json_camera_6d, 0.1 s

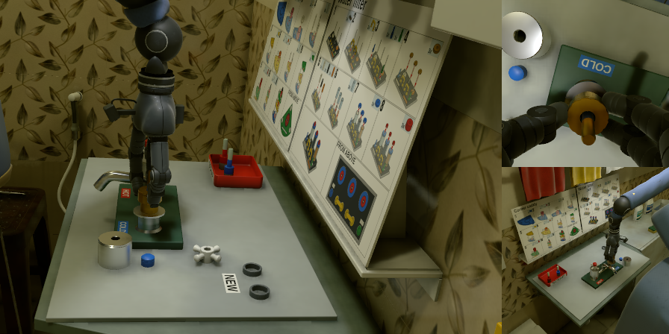R -176 39 1084, -11 94 32, -38 -34 86, 30, tips 0 -27 176, 15 25 177, -15 26 178. Camera 510, 10 -94 -33
{"arm": {"position": [-0.176, 0.039, 1.084], "rotation": [-0.919, 0.031, -0.393, -0.379, -0.338, 0.861], "gripper": 0.030, "thumb": [0.000, -0.027, 0.176], "index": [0.015, 0.025, 0.177], "middle": [-0.015, 0.026, 0.178]}}

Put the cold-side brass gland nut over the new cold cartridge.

{"arm": {"position": [-0.177, 0.041, 1.086], "rotation": [-0.994, -0.106, -0.007, 0.027, -0.320, 0.947], "gripper": 0.015, "thumb": [0.000, -0.005, 0.168], "index": [0.015, 0.008, 0.172], "middle": [-0.015, 0.009, 0.172]}}
